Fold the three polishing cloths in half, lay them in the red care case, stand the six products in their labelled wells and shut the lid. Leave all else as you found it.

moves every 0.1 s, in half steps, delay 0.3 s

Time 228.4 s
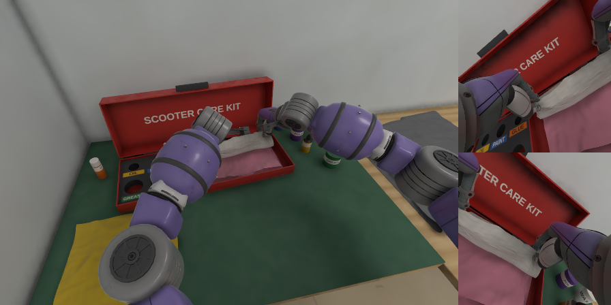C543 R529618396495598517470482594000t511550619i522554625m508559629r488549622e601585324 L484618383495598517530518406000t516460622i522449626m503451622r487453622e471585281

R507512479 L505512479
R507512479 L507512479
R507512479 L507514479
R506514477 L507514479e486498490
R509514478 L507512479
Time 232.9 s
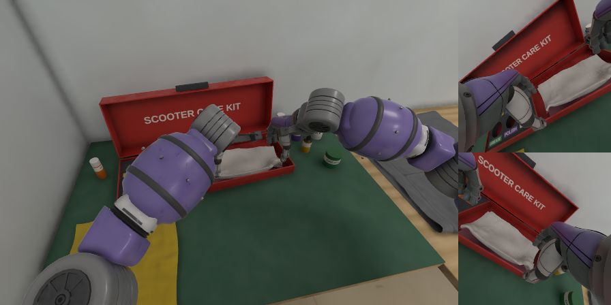C543 R535608371499600504470496595063t515508624i521585625m504586625r488586622e613579324 L490608357499600504530504405062t515492625i521415625m504415626r488414622e458578269

B500500501
B501498509
B502495524
B505491542
B507488556
B508487565
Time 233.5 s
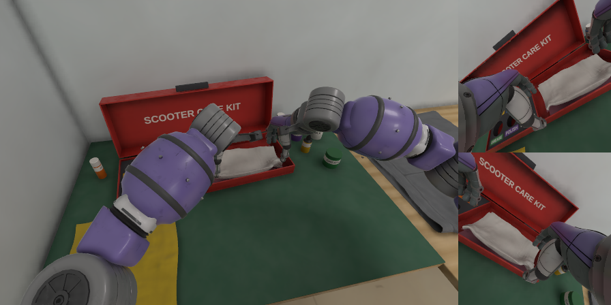C543 R534608370499600503469496595063t515508624i521585625m504586625r488586622e613579324 L489608356499600503531504405062t515492625i521415625m504415626r488414622e458578268

B508486569
B508486568
B507488561
B506490551
B504493535
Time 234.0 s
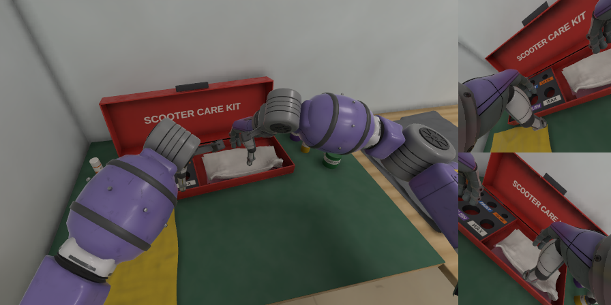C543 R506608365498600503451497587063t515508624i521585625m504586625r488586622e593579336 L465608342498600503549504413062t515492625i521415625m504415626r488414622e453578250

B502496517
L500500500
hold
hold
hold
